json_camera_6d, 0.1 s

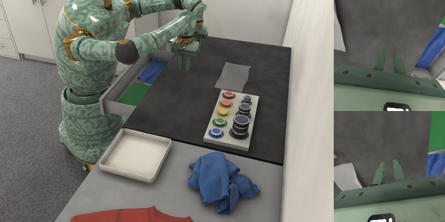R 79 -200 1395, 0 79 61, -94 -20 26, 20. L 138 -303 1529, 1 79 61, -94 -19 27, 21. Base. Camera 1553, 0 -79 -61
{"right": {"position": [0.079, -0.200, 1.395], "rotation": [-0.330, 0.573, -0.750, -0.944, -0.200, 0.262], "gripper": 0.020}, "left": {"position": [0.138, -0.303, 1.529], "rotation": [-0.332, 0.577, -0.746, -0.943, -0.195, 0.270], "gripper": 0.021}, "base": [0.000, 0.000, 0.000]}

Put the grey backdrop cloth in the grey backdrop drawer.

{"right": {"position": [0.078, -0.199, 1.395], "rotation": [-0.330, 0.574, -0.750, -0.944, -0.200, 0.262], "gripper": 0.020}, "left": {"position": [0.137, -0.302, 1.528], "rotation": [-0.332, 0.578, -0.745, -0.943, -0.194, 0.270], "gripper": 0.021}, "base": [0.009, 0.008, 0.000]}
